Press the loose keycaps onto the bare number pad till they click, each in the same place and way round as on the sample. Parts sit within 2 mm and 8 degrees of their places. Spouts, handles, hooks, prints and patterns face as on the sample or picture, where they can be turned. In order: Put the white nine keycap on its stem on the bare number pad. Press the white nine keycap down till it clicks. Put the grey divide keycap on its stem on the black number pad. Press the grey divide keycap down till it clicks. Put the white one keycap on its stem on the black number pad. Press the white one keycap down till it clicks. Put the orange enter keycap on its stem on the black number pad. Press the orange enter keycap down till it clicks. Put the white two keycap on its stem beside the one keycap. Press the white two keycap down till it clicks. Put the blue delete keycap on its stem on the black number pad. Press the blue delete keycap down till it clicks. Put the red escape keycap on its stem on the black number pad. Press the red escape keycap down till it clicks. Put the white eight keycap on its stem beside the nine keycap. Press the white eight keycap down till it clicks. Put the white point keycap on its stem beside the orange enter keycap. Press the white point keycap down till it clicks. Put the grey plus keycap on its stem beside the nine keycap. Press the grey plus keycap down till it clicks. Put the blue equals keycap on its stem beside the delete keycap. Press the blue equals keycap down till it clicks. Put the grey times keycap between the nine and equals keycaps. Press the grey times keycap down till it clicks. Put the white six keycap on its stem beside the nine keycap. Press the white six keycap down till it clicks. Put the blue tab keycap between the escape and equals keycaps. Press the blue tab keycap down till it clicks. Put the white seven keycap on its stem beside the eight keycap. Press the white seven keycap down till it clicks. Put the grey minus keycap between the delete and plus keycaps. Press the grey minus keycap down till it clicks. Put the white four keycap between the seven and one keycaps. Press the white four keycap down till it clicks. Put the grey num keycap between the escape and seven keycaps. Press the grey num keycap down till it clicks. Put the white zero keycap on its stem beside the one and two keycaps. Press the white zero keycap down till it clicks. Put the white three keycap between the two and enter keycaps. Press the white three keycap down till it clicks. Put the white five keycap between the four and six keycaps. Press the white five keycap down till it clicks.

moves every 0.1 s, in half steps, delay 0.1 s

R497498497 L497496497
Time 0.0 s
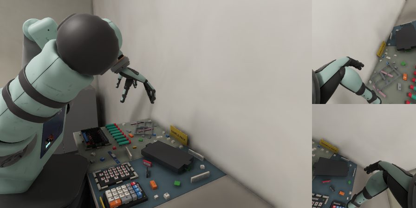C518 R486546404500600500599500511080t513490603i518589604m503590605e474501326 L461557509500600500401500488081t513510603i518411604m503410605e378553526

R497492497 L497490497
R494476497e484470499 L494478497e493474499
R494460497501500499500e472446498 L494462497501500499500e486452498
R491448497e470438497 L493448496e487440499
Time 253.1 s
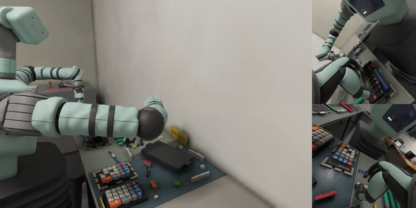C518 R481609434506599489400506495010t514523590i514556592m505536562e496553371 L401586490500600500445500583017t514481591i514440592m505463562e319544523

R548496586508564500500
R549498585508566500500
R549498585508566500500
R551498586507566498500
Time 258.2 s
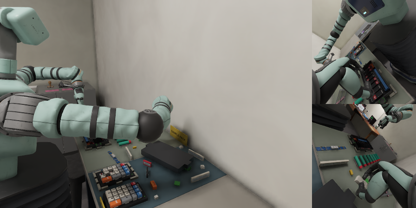C518 R486608452501600500415501552005t515526590i516550592m505537555e496556371 L401586490500600500445500583017t514481591i514440592m505463562e318544523

R438498414500448503500
R438500414499448501500
R437500413497446503500
R438498414497446503500
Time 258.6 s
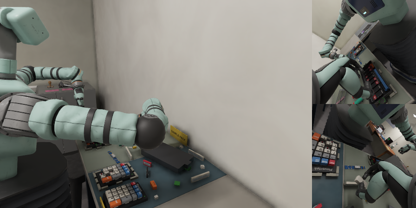C518 R474608435501600501402501520005t515526590i516550592m505537555e496555362 L401586489500600500445500583017t514481591i514440592m505463562e319544523

R438498414499448501500
R438498414499448501500
R440500415499448501500
R443502421499452501500
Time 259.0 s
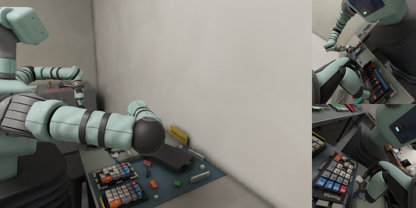C518 R459608414501600501403501476005t515526590i516550592m505537555e496554353 L401586489500600500445500583017t514481591i514440592m505463562e319545523

R450506431496456502500
R463516449496468502500
R475526468499480501500
R487526482
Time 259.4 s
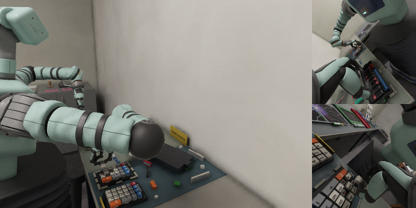C518 R451612403501600500412501453005t515526590i516550592m505537554e495556351 L401586490500600500445500583017t514481591i514440592m505463562e319545523

R496522493500496500500
R499514499500498500500
R499506499
hold
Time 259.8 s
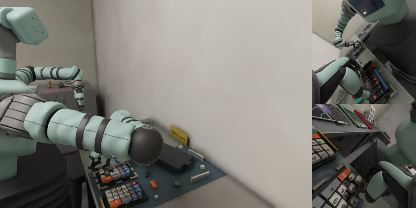C518 R450616402500600500413500451005t515526590i516550592m505537555e495558351 L401586490500600500445500583017t514481591i514440592m505463562e319545523

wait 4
R500498500
hold
R500498500
hold
R499498499
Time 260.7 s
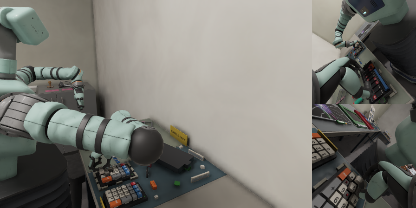C518 R451616403500600500413500451005t515526590i516550592m505537555e495559351 L401586490500600500445500583017t514481591i514440592m505463562e319545523

hold
R499500499500502500500
R499504499
R500506497
R500506497
R499504499
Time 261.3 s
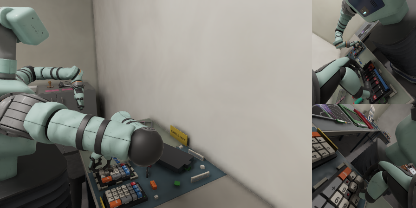C518 R451618402500600500412500452005t515526590i516550592m505537555e495560351 L401586490500600500445500583017t514481591i514440592m505463562e319545523

hold
R499500499
hold
hold
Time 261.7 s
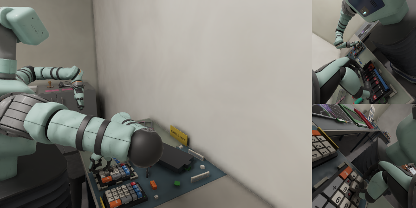C518 R451618403500600500412500452005t515526590i516550592m505537555e495560351 L401586490500600500445500583017t514481591i514440592m505463562e319545523

hold
R499498499500500497500t501502500i500498499
R499498499498500496500t500501500i500499500
Rt500499500i500501500
R499494499t500498500i500502500
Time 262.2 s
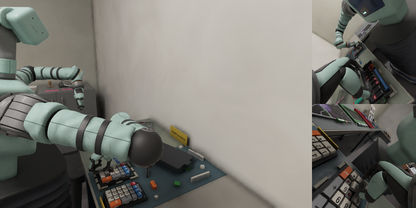C518 R451619403502600499412501452005t515526591i515550592m505537555e495560351 L401586490500600500445500583017t514481591i514440592m505463562e319545523

R499490499t500497500i500503500
R501486499t499493501i499509500m500499503
R506488503498500496500t499494500m500500505
R511492505497500492500m500499506
